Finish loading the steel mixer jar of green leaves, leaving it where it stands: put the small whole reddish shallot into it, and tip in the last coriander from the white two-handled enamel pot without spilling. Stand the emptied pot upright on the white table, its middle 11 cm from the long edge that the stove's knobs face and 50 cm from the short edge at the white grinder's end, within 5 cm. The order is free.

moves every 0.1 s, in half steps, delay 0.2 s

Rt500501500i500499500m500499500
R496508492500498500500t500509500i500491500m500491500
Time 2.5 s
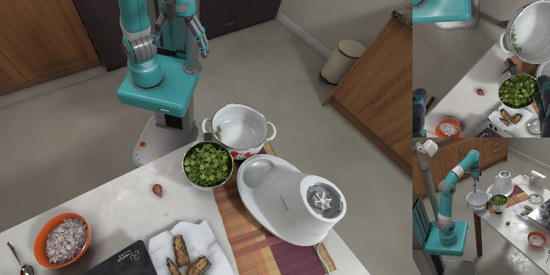C558 R488579366500600500597500474106t500437622i510562623m490562623e454552414

R493520480500494500500t500512500i500488500m500488500
R486538461502490500500t500511500i500489500m500489500
R479556441504484502500t500509499i500490499m500490499
R474570427502480502500t500507499i500490499m500490499
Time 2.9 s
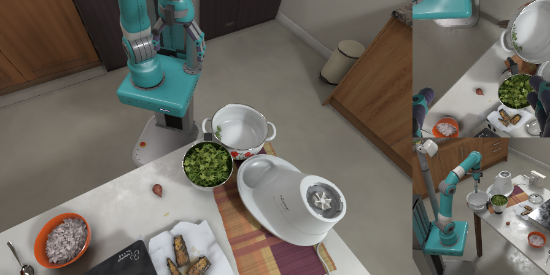C558 R487583362500600501598500478090t500447623i510551624m490551624e454553413

R470580418502476500500t500506500i500496500m500496500
R468586416502476500500t500506500i500496500m500496500
R466588414500476500500t500499501i500496501m500496501
R468590414498476500500t500508501i500488500m500488500
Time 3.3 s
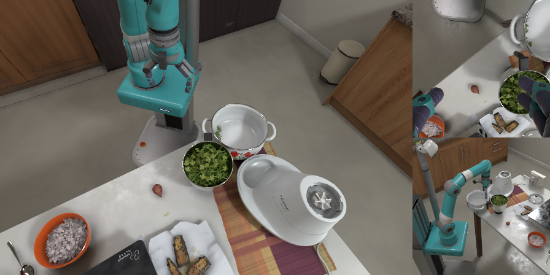C558 R481597348499600503600501492076t500454622i510544623m490544623e455554406

R470590416498476500500t500502500i500499500m500499500
R470592418498476500500t500507500i500495500m500495500
R472596419496476498500t500499499i500505500m500505500
R474598423494478498500
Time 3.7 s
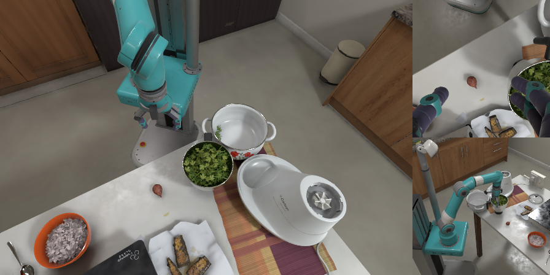C558 R475616330499600504600501509064t500459623i510538623m490538623e456560393

R478600427494478500500
R483600437496480500500
R486596449496484500500
R492578466496488500500
